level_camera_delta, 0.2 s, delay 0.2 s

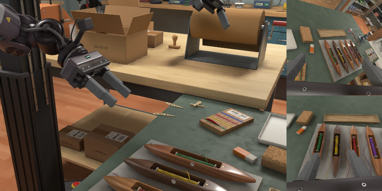R -54 259 613, 75 54 -37, -40 -6 -91, 56. L 201 121 890, 10 46 -88, -77 -53 -36, 110. Camera 1245, 0 39 92, 100 -1 0

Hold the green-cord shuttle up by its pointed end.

R559570528509510507500 L484512499496489527500
